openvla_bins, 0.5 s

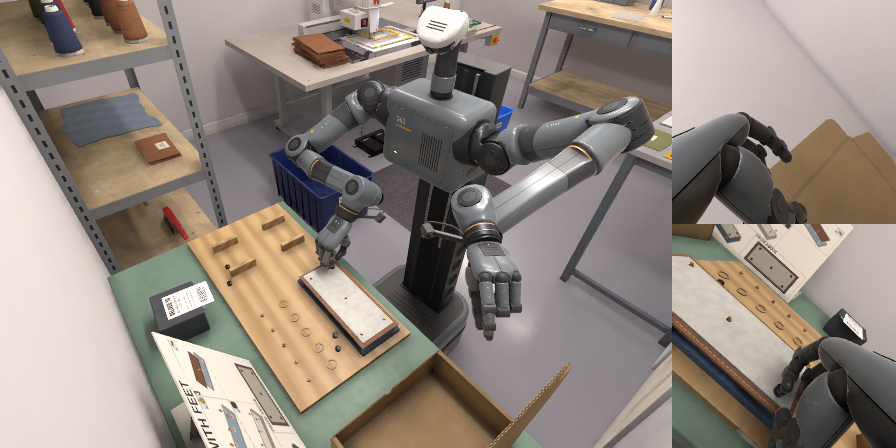R -8 110 1142, -3 78 62, -72 41 -56, 6, tips 17 30 107, 25 61 106, 6 44 75, -13 40 66. L 239 159 632, 0 100 -5, 1 5 100, 29, tips 17 -15 124, 26 -78 125, 6 -44 75, -13 -40 67. Base. Camera 884, -1 -75 -66

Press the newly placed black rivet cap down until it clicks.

110 104 108 128 131 130 35 128 126 128 129 132 129 128 128 128 128 128 128 128 128 128 128 128 128 78 128 128 128 128 128 128 128 128 128 128 128 128 128 128 128
